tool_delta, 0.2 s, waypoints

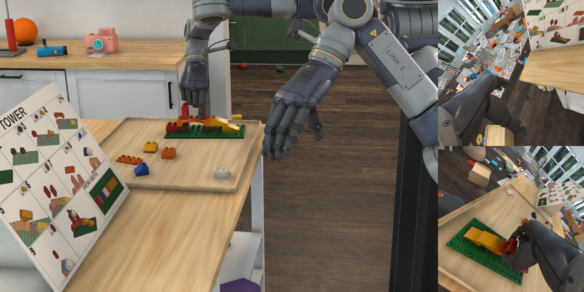R -69 549 1717, 0 100 -1, -8 -1 -100, 18, tips 17 25 124, 17 70 125, 7 45 63, -10 42 56, -22 42 51. L 114 385 1020, 0 100 0, 78 1 62, 96, tips 15 12 123, 21 -106 124, 4 -106 125, -13 -107 122, -28 -104 102. Base. Camera 617, -1 36 93, 100 4 0

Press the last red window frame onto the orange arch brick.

R499500485500500500505t500494500i499506500m500500502r500500501l501499501 L500500500500500501500 B500500500
